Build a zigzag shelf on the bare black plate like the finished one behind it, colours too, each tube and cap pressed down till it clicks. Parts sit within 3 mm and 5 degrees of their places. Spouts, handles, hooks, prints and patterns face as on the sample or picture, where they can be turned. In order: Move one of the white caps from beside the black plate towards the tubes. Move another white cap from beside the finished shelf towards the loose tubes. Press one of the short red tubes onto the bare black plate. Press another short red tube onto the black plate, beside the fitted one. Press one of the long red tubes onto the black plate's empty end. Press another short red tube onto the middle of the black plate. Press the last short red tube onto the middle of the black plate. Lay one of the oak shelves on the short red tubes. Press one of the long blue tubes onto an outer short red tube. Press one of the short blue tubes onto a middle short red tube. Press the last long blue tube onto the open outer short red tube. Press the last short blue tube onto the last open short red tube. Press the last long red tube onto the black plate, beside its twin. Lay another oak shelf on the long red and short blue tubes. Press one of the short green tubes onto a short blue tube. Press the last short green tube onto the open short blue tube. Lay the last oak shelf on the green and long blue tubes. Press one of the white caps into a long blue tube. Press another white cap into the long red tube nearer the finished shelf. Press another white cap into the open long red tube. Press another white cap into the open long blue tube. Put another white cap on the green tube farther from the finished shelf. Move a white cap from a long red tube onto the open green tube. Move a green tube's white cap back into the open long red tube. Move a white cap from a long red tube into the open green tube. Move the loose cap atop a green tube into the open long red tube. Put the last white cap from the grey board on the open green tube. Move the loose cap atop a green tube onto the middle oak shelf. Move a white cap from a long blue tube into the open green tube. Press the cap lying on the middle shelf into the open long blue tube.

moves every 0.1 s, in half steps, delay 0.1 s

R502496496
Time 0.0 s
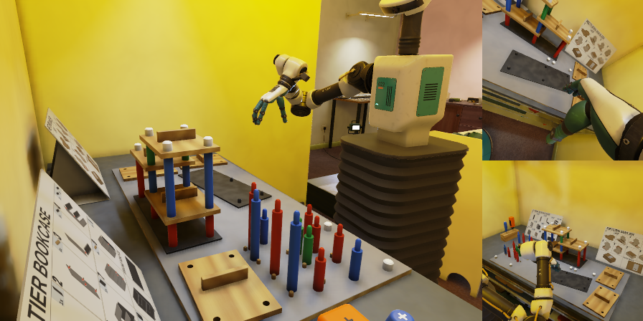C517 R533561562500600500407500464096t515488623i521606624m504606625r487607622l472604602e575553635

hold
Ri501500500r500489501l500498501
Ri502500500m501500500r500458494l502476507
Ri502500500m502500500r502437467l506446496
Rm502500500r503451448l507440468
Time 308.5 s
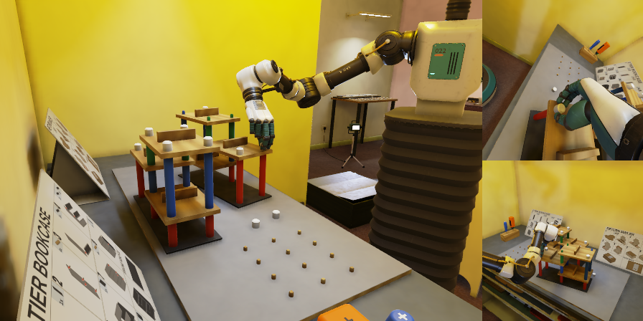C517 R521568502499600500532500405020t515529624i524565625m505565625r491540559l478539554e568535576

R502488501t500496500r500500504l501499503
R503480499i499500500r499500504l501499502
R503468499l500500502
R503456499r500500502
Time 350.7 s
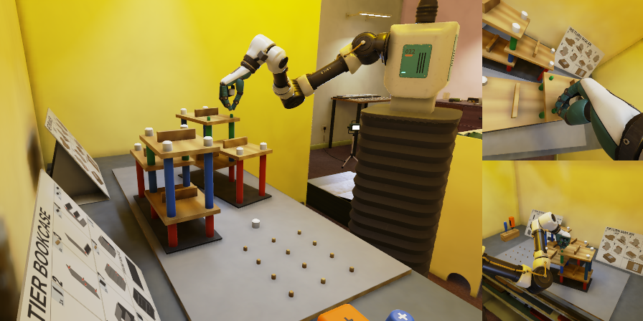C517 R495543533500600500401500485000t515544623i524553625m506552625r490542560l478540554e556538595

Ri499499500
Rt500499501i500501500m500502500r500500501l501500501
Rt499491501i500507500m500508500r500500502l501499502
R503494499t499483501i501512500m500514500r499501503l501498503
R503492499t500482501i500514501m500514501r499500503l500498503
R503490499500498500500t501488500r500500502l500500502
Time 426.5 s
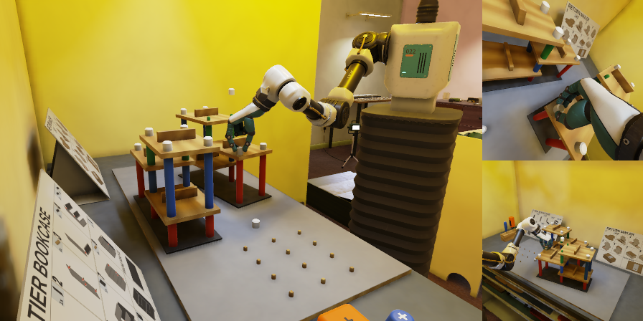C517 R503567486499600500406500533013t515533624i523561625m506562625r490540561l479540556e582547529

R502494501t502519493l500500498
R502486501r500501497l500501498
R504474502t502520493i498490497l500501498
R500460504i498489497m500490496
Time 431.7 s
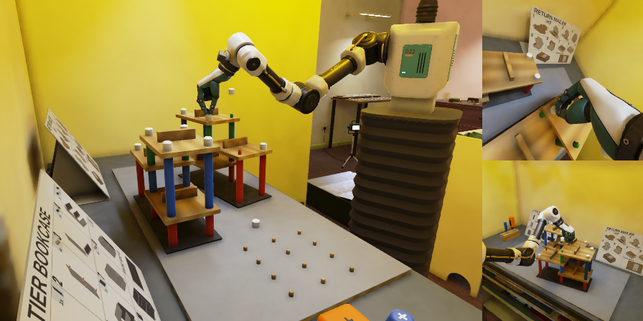C517 R477544517500600500407500536000t515542625i524554626m506557625r490540566l479539560e559536546

R505534498
R505540498r500500498l500500498
R505542496
hold
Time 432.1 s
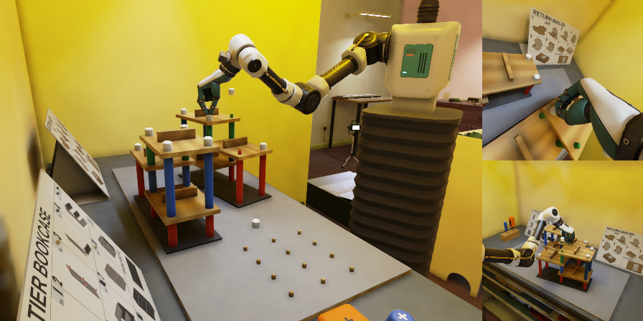C517 R477545518498600499407498537000t515540624i524553625m507556625r490541564l479539558e559537547

hold
R505538496m500495499
R505526496t500503499i499501499m500499499
R505510496t500494500i501508500m500505500r500500502l500500502
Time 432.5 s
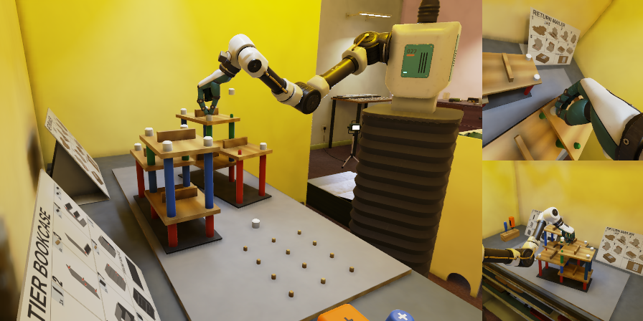C517 R477545518498600499407498537000t515540624i524553625m507556625r490540563l479539557e559537547

R502502496t500488500i500512500m500509500
R501494498t500485501i500512501m500510501
Rt500485501i499507500r500500501l500500501
Rt500493501i499502500m500502500
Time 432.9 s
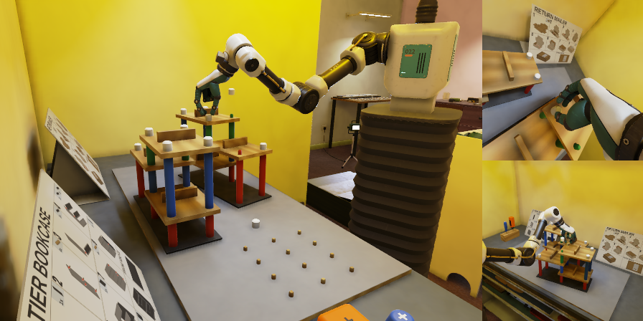C517 R476545517501600500407501536021t515529624i524566626m507566625r491540565l479539559e559536546

Rt500499500
R504496502t500502500
R502504501
R502508501
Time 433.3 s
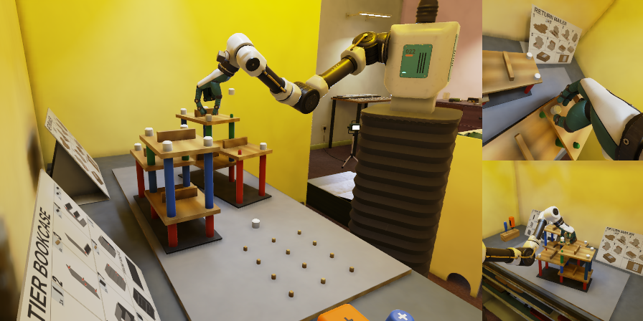C517 R476545518500600500407500536025t515527624i523566625m507567625r491540566l478539559e559536546

hold
R504500500
hold
hold
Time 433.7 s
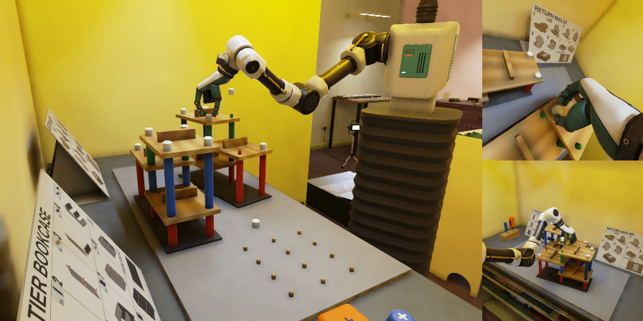C517 R476547518501600500407500536024t515527624i523566625m507567625r491540566l478539559e559537546

R502502501
R502508501t500504500i500495500m500496500
R504508502
R504502500t500504500i500495500m500495500
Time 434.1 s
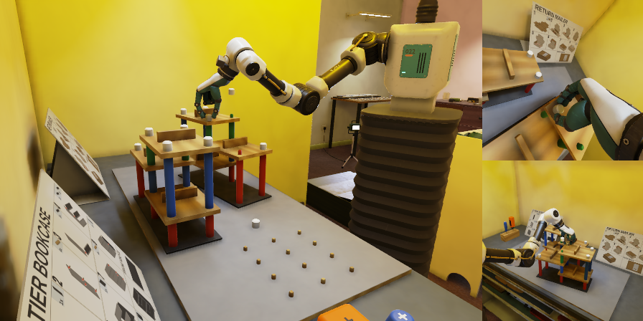C517 R476548518501600500407500536020t515529624i523564625m507565625r491540566l478539559e559537547

Rt500504500i500495500m500495500
Rt500499500i500499500m500495500
Rt501511497i499494498m499496498r500500499l501500499
Rt502524491i498489495m499491495r500500497l501500497
Rt502525491i498489496m499491495
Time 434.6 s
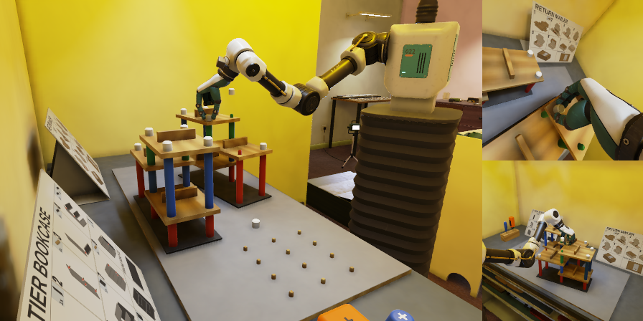C517 R476549518500600500407500536015t515531624i524560626m506560626r491540565l479539559e560538547

Rt502522492r500500497l500500497
R504492502t502523492i498488496m500490496r499500497l500500498
R504490502t502523491i498487495l500500498
Rt502524490m500489495r500500497l501501498
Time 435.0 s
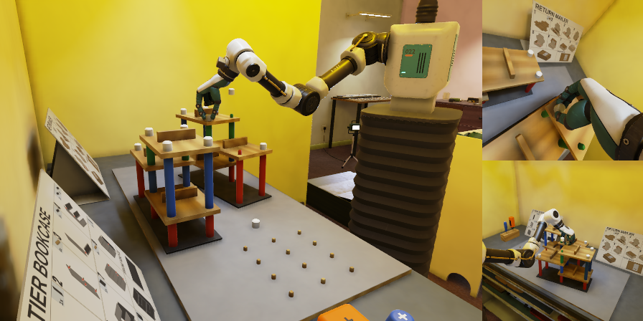C517 R476549517501600500407500536012t515533624i523560625m506560625r490540561l479539556e560538547

Rt502525490i498486495l501501498
Rt503527488i497485494m499487493r500501497l500501498
Rt503529487i497484494m499486493l500500498
Rt502522492i498488496m500490496l500500499
R504492500t501507498i500496499m501497499r500500501l500500501
R504496500t500499500i500501500m500501500
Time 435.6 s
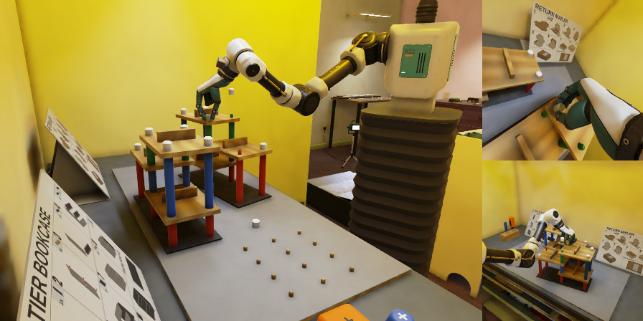C517 R476549518500600500407500536012t516533624i525560625m506560625r490541557l479540552e560538547

Rt500497500i500503500m500503500
Rt500495500i500505500m500505500l501500500
R502496501t499492500i500508500m500508500r500499503l501499502
R502494501t499494500i499506500r500498503l500499504
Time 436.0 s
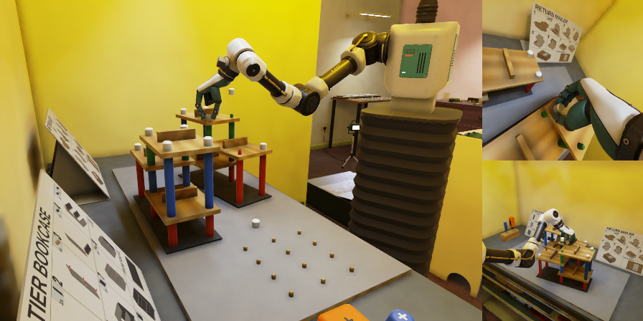C517 R476548517500600500407500536021t516529624i525565626m506565625r490541559l479541553e560538547

R502486501m500503500r500500506
R504476500r500501504l500499504
R505462503500496500500r500501503
R505454503500490500500r500500502l500500502
